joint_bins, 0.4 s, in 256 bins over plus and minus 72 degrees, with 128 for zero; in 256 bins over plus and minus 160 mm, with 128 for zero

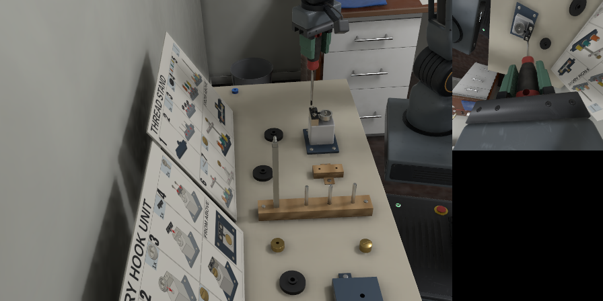R joints -35 3 86 0 90 79, 380 223 261, 1 1 -100, 69 72 1, 32. Torso joints 380. Base. Camera 289 1244 807, 24 -74 -63, -97 -24 -8

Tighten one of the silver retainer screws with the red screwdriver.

128 127 129 128 127 46 59 128 128 128 128
